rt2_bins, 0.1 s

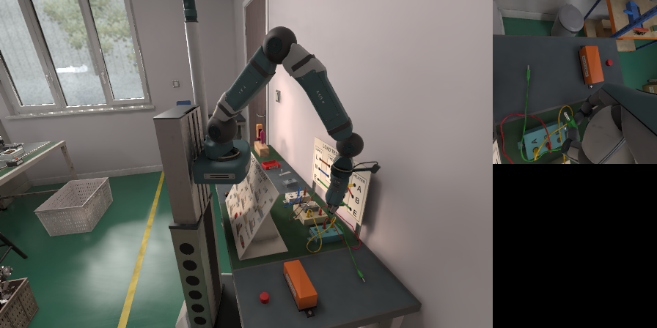R 474 -122 1014, 25 52 -82, -57 -60 -56, 1, tips 18 36 105, 18 58 108, 6 45 63. Base. Camera 234 -839 1491, -10 91 -40, 100 9 -4

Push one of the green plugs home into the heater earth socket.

0 131 127 144 124 114 136 254 128 129 128 128 127 128 128 128 128 128 128 128
